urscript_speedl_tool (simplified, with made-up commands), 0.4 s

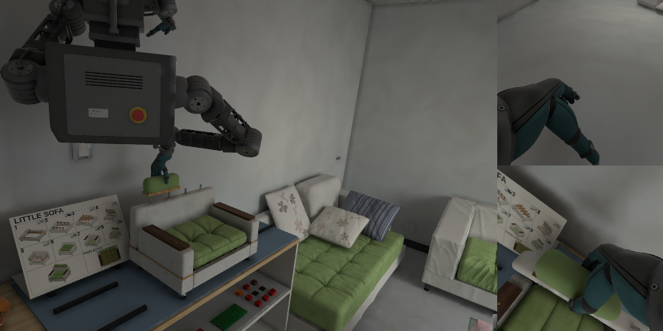R -353 474 1401, 27 94 -22, -73 35 59, 54, tips 15 14 123, 20 83 125, 4 84 126, -13 82 122. L -426 -175 1557, -69 54 48, -40 27 -88, 96, tips 15 12 123, 21 -106 124, 4 -106 125, -13 -107 122. Base. Camera 864, 2 25 97, 100 -9 0

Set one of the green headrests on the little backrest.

right: speedl(in_tool([0.026, -0.005, 0.021, -0.16, 0.00, -0.04]), a=5)
right: rq_move(150)
right: set_thumb([0.000, 0.000, 0.000])
right: set_index([0.000, 0.000, 0.000])
right: set_middle([0.000, 0.000, 0.000])
right: set_ring([0.000, 0.000, 0.000])
left: speedl(in_tool([0.000, 0.000, 0.000, 0.00, 0.00, 0.00]), a=5)
left: rq_move(0)
left: set_thumb([0.000, 0.000, 0.000])
left: set_index([0.000, 0.000, 0.000])
left: set_middle([0.000, 0.000, 0.000])
left: set_ring([0.000, 0.000, 0.000])
set_base([0.000, 0.000, 0.000])
